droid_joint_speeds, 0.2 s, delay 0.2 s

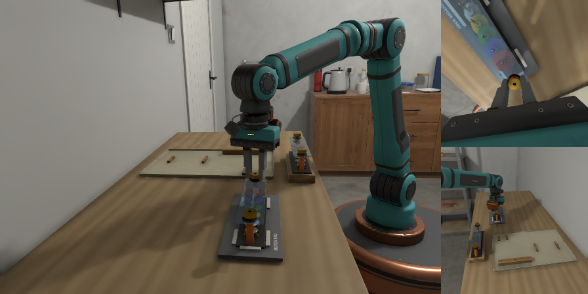R joints -29 15 89 0 76 155, 711 359 883, 0 -1 -100, 81 -58 0, 24. Camera 871 1058 1160, -10 -96 -27, -99 12 -5

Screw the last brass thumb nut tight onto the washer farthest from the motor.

[0.00, -0.01, 0.01, 0.01, -0.02, -0.01, 1.00]
